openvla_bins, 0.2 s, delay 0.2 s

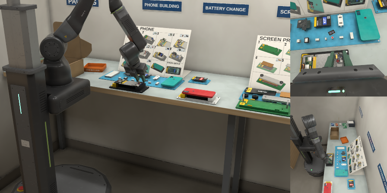R -24 -93 1905, 26 57 78, 90 15 -40, 27. Camera 646, 0 -93 -36

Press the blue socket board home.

128 128 128 128 128 127 62
